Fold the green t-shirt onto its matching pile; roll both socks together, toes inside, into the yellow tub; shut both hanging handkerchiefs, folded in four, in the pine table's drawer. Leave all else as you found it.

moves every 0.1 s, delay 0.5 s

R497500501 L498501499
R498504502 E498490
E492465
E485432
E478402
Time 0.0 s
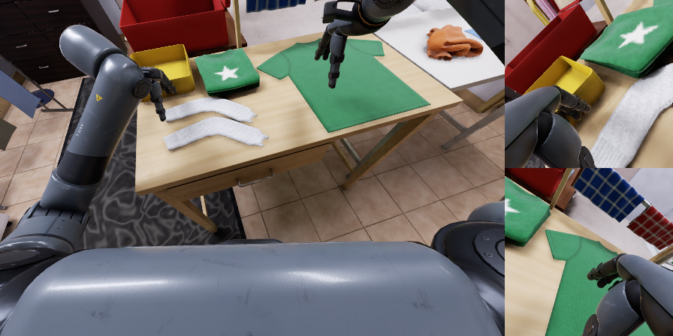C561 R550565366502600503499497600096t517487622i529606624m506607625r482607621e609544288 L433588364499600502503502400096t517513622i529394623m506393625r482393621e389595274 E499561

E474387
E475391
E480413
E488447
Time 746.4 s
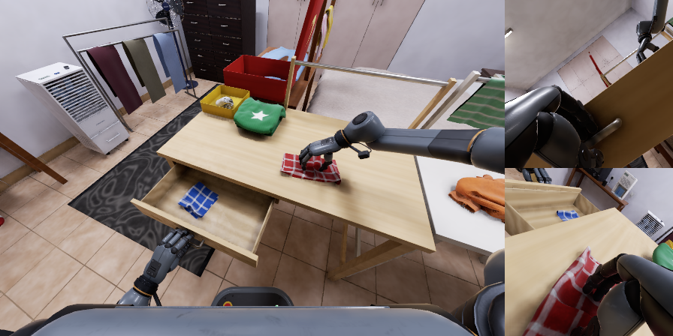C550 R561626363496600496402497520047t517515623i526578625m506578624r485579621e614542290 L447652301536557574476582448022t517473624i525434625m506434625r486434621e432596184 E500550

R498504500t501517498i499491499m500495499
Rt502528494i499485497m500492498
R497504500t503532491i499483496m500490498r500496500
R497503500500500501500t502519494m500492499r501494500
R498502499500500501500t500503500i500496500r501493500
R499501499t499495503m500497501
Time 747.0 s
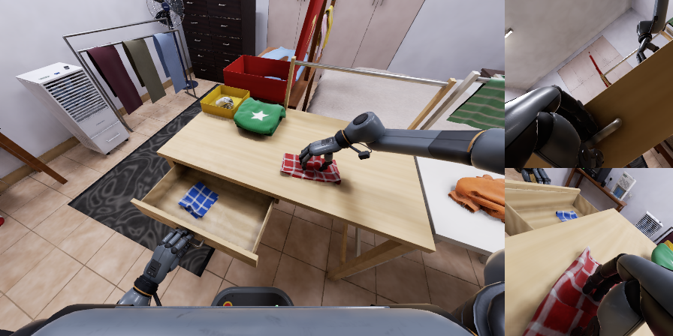C550 R561626363495600496402496520045t517515623i526577625m506578624r485576621e614542290 L447652301536557574476582448022t517473624i525434625m506434625r486434621e432596184 E500550

R499501500500500501500t499491503i500502501m500500501r500498500
Rt499487504i500505502m500502502r500502500
R498502500t499484504i501508502m500503502r500503500
R498502500i500505502m500502502r500502500
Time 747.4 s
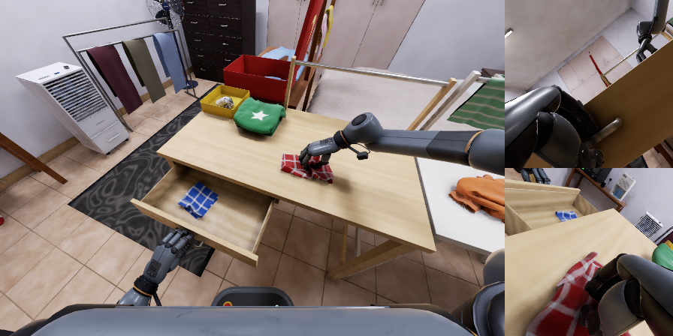C550 R560626363495600496402495520002t519546617i525561622m506568622r485570621e614543290 L447652301536558574476582448022t517473624i525434625m506434625r486434621e432596183 E500550

R499503500t499489503i500502500
R500504500500500501500t499494502i500498500m500498500r500498500
R500504500t500501500i500496499r501494500
R500505499500499501500t500509498i499493499m500497499
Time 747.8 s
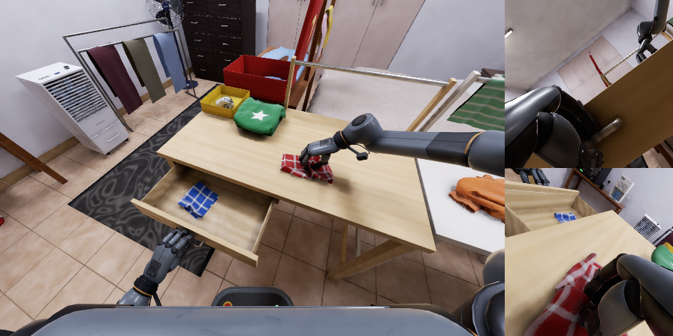C550 R560626363493600497402494520009t518538620i525562623m506565623r486566621e614543290 L447652301536558574476582448022t517473624i525434625m506434625r486434621e432596183 E500550

R499505500t501518494i499489497m500495498r500495500
R497504500499500501500t502525490i499487495m500493497
R497502500500500502500t503521491i499488495m500493497r500498500
R498502499500500502500t503518492i499489496m500494498r500498500
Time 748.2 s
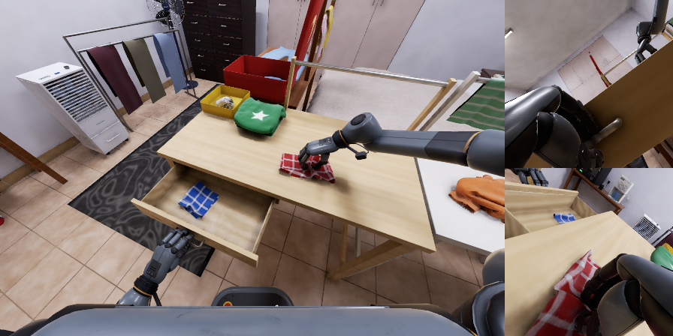C550 R559626364492600497402493520020t518530623i525567625m506567625r486567621e614543290 L447652301536557574477582448022t517473624i525434625m506434625r486434621e432596184 E500550

Rt503518491i499487495m500494498
R498501500500500501500t503519491i499486495m500493499r500498500
R497501500500500502500i499485494m500492498r500498500
R498502500500500502500t503520490i499484494r500498500
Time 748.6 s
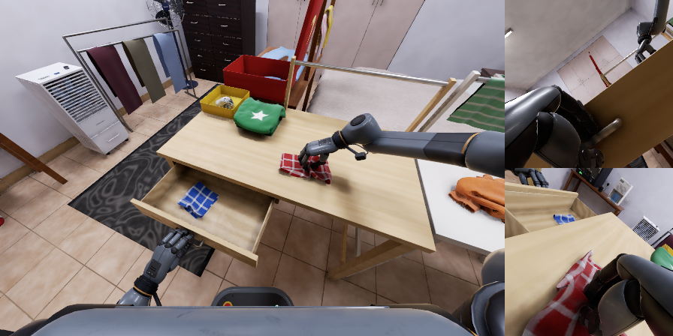C550 R558626364491600497402492520001t518543619i525558623m506562623r486561621e613544290 L447652301536558574476582448022t517473624i525434625m506434625r486434621e432596183 E500550

R498502500500500502500t503521490i499483494m500492497r500497500
R498502500500500503500
R498502500501500503500t503522489m500492497
R498502500501499503500i499482493m500491497r500498500
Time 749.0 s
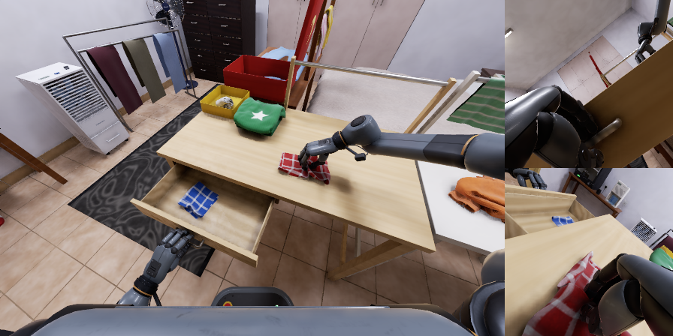C550 R557626364489599497403490520000t518544619i525559623m506560623r486559621e614545290 L447651301536557574476582448022t517473624i525434625m506434625r486434621e432596184 E500550

Rt503522489
hold
Rt504523488i498481492m500491496r500499500
Rm500490496
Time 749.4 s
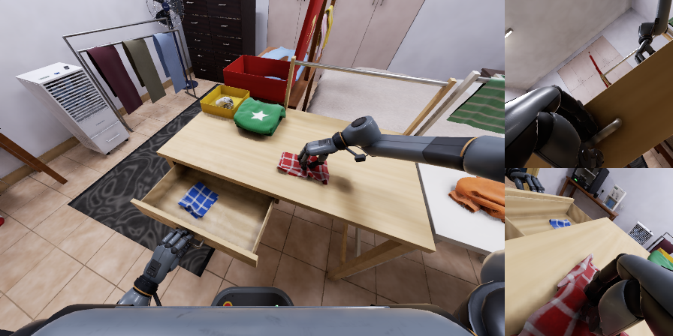C550 R557626364485599498403486520000t518544620i525559624m506559623r487556621e614546290 L447651301536557574476582448022t517473624i525434625m506434625r486434621e432596184 E500550

hold
Rt504524488r500499500
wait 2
R498502500499501501500t503521489i499482492m500491496
R496501500500502501500t501509496i499489496m500495498r500503500
R496501500500502501500t500495502i500498499m500499500r499506500
R497500500500503501500t500488503i500502500m500502500r499507500
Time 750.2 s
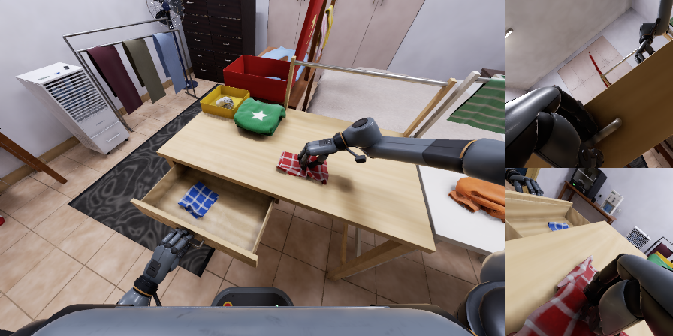C550 R556626364482598499403483520000t517545620i525559625m506559624r487554621e614547289 L447652301536557574476582448022t517473624i525434625m506434625r486434621e432596184 E500550

R498500500500504501500t500487503
R498501500500504500500t499487502i500503500m500503500
R499502500500504500500t499488502i500502500r500502500
R500503500499504500500t499488502i500502500m500502500r500502500
R500503501499505499500t499489502
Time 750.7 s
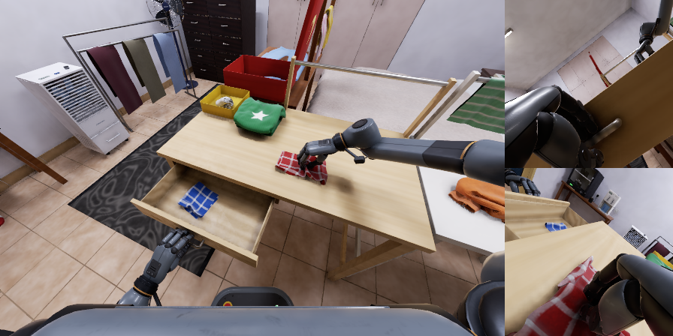C550 R555626364481598499404481522000t517543621i525559625m506559624r487556621e615547289 L447652301536558574476582448022t517473624i525434625m506434625r486434621e432596184 E500550

R500504501500504499500t499489502i500501500
R500504500499503497500
R500505500498501495500
R500506500498500494500
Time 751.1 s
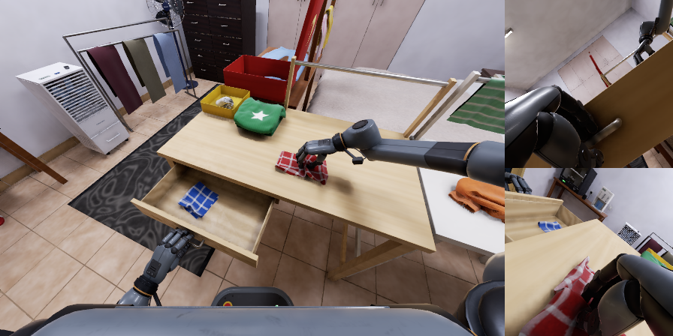C550 R554625365480598501406480527010t517534623i525561624m506562624r486561621e616547288 L447652301536557574477582448022t517473624i525434625m506434625r486434621e432596184 E500550

R500506500497500494500t499495501
R500506500497500494500t499503500i500498500m500499500r500495500
R500506500498499494500t499501500i500499500r500499500
R501505499t500506499i500497499m500498500r500496500
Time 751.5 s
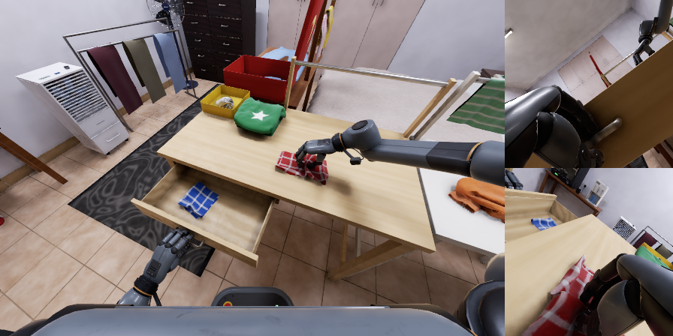C550 R554625365482598501407483533016t517530623i525563624m506563624r486563621e616545287 L447652301536557574477582448022t517473624i525434625m506434625r486434621e432596184 E500550

R501505499499498499500t501515495i499492497m500495498r500496500
R502504499500497500500t502523491i499487495m500493497
R501503499500496501500t503524489i499486495m500493497
R501502498500496501500t503522490i499486495m500493498
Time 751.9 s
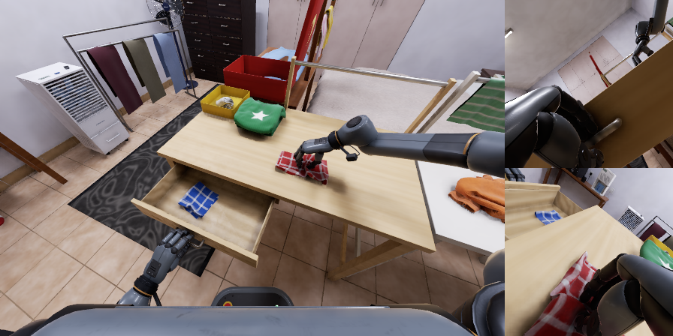C550 R554626365491600498406492534015t517530623i525562625m506563624r486562621e614542290 L447652301536557574477582448022t517473624i525434625m506434625r486434621e432596184 E500550

R501502499500497501500t503522489
R502502499500497500500t504523489i499484493m500492497r500498500
R502503498500497500500i499483493m500491497r500497500
R502503499500497501500t504523489
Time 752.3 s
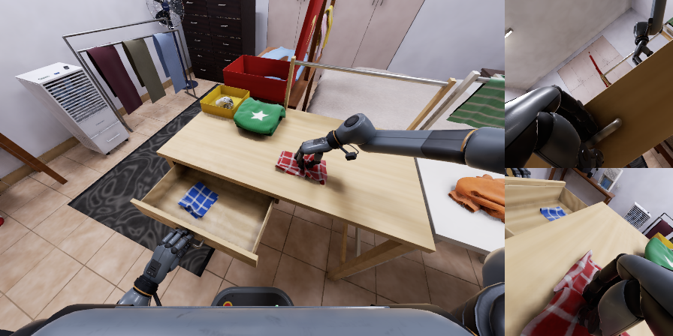C550 R554626365494600497405495531001t517541620i524557623m506559623r487557621e613542291 L447651301536557574476582448022t517473624i525434625m506434625r486434621e432596184 E500550

R502503499499497501500i499482492m500490496
R502503498499497501500t504523488i498481492m500490496
R502503498500497501500r500499500
Rm500490496
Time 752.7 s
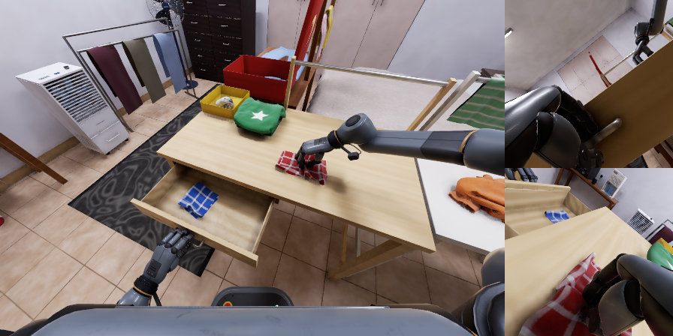C550 R555626365493600497404494526000t517543620i524558624m506559624r487556621e613543291 L447651301536557574476582448022t517473624i525434625m506434625r486434621e432596184 E500550

hold
Rt504524488m500490496
Rr500499500
Ri498480492
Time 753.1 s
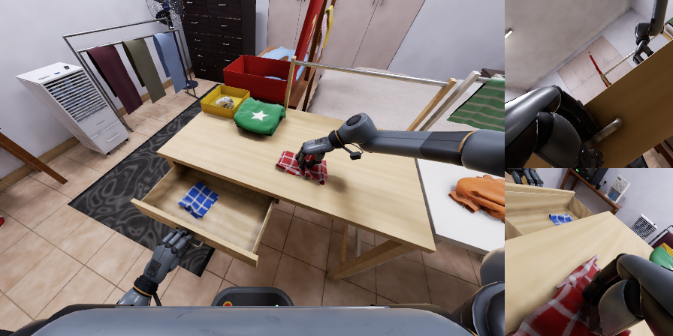C550 R555626365491600497403492522000t517544620i525558624m506558624r487554621e613544291 L447652301536557574476582448022t517473624i525434625m506434625r486434621e432596184 E500550

Rm500489496
hold
Rt504525487r500499499
Ri498479491m500489495
Rr500499500
hold
Rr500499500
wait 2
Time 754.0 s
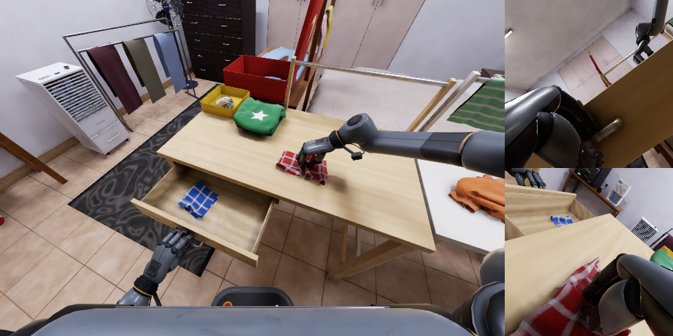C550 R555626364491600497402491520000t517544621i524558625m506557624r487552621e613544291 L447652301536557574476582448022t517473624i525434625m506434625r486434621e432596184 E500550

R501501500499500499500
R501499500
R501495500498501499500
R501491500
R500490500
R500490500499501499500
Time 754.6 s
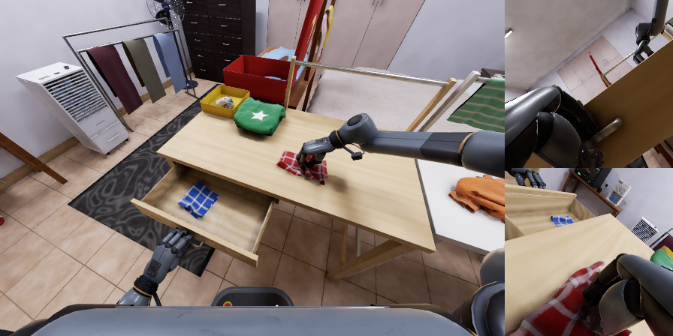C550 R555626364491600497402491520000t516545620i524557625m506557624r487551621e613544291 L447652301536557574476582448022t517473624i525434625m506434625r486434621e432596184 E500550

R500490500498501500500
R499490500498501500500
R500490500498501500500
R500490500497501500500
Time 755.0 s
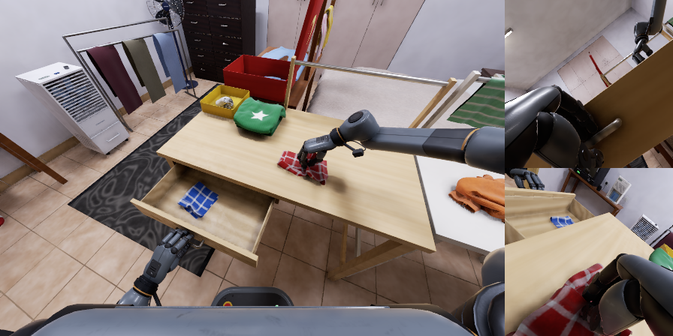C550 R556623364492600495403493521000t516545620i524556625m506557624r487551621e613543291 L447651301536558574476582448022t517473624i525434625m506434625r486434621e432596183 E500550

R500490501497502501500
R500490501e499493500
R500491500498501500500
R500492500497501500500
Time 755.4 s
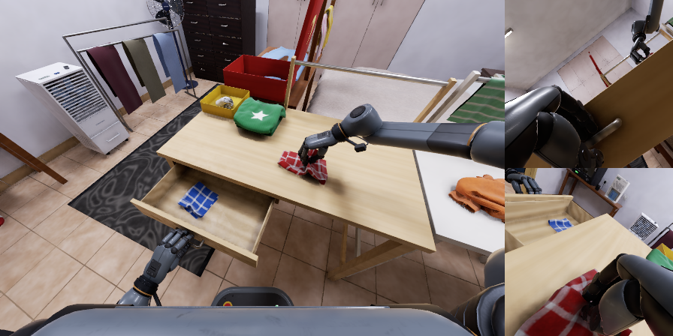C550 R555619364492599493403494523000t516545620i524556625m506557624r487551621e613540290 L447651301536557574476582448022t517473624i525434625m506434625r486434621e432596183 E500550

R500495501498501501500
R500497501498501501500
R500499500499501500500
R500499500
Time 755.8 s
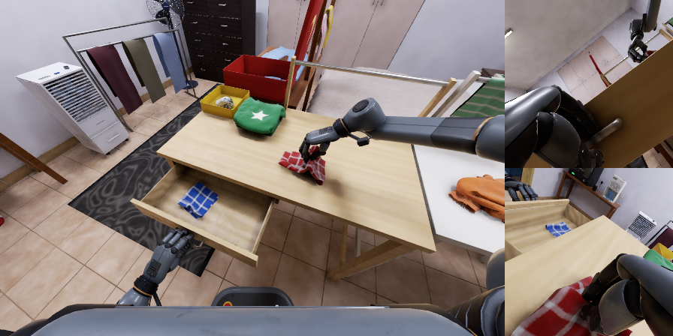C550 R556615364491599490403494525000t516545620i524556625m506557624r487551621e613538290 L447651301536558574476582448022t517473624i525434625m506434625r486434621e432596183 E500550

hold
hold
hold
R500502500
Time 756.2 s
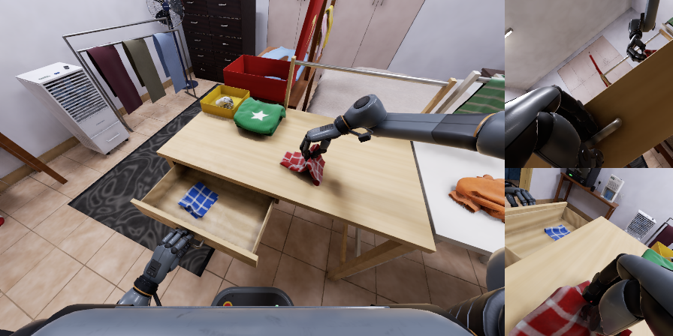C550 R556613364490599486404494527000t516545620i524556625m506557624r487551621e612537291 L447652301536558574476582447022t517473624i525434625m506434625r486434621e432596183 E500550

R500503500502500499500
R499506500502501498500
R499508499502501498500
R499510499502500499500
R499511500502500499500
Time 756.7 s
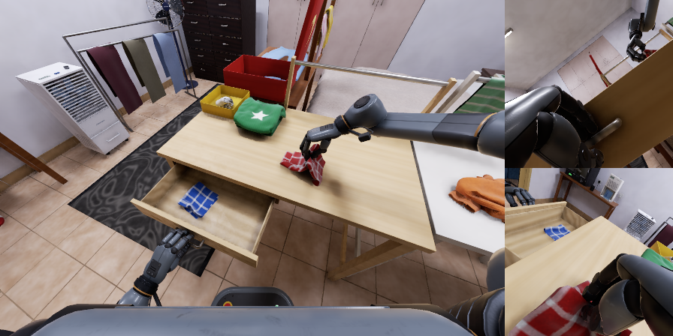C550 R556613364490599487404494527000t516545620i524556625m506557624r487551621e612537291 L447652301536558574476582448022t517473624i525434625m506434625r486434621e432596183 E500550

R498511499502500499500
R499511499502501499500
R499510500502501499500
R499509500502500498500
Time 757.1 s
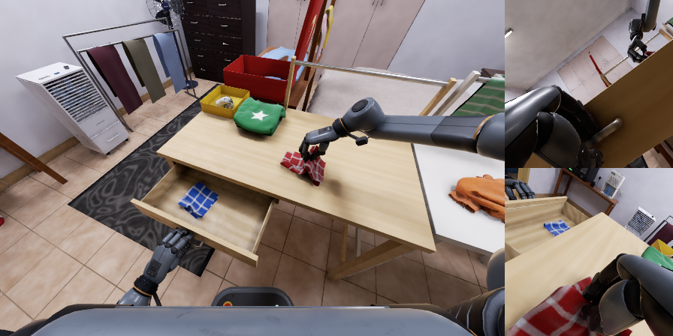C550 R555616364493599490404496528000t516545620i524556625m506557624r487551621e612537291 L447652301536558574476582448022t517473624i525434625m506434625r486434621e432596183 E500550

R499507499502500498500
R499504499502500499500
Rt504517493i499485494m500492497r500502500
R500500500501501500500t502502500i500495498m500498499r499506500
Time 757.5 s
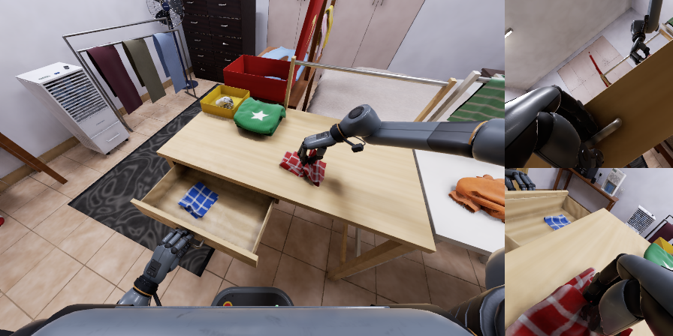C550 R555621364494600493404496529000t516545620i524556625m506557624r487551621e613539291 L447652301536558574476582448022t517473624i525434625m506434625r486434621e432596183 E500550

Rt501489503i500504500m500504500r499510500
R500500500500500499500t501490503i500502500m500502500r499506500
Rt501484502i501508500m500508500r499508500
R500499500t500495501i500503500m500502500r500502500
